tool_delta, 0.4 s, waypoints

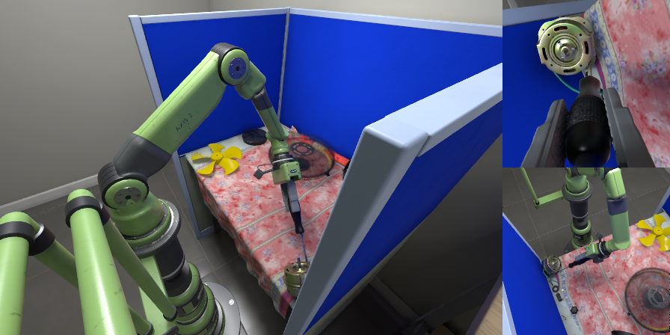R 122 502 387, 18 66 -73, -24 74 62, 31. Camera 646, 0 65 76, 100 0 0

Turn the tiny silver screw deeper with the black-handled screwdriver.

R498504500494503603469
